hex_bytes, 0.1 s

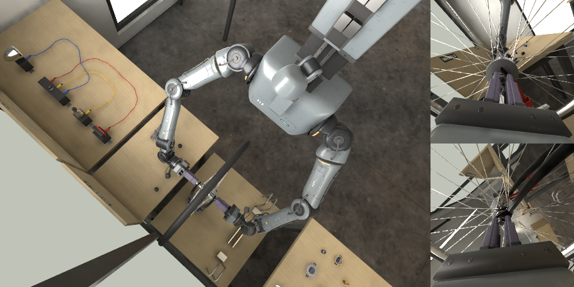R 50 1358 188, 76 0 -65, 28 90 32, 15. L 168 1358 87, -75 0 66, 43 75 50, 15. Base. Camera 1458, 11 95 28, 99 -11 0

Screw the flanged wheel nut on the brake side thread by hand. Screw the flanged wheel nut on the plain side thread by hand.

800800800800800800C21800800800800800800AF0800800800
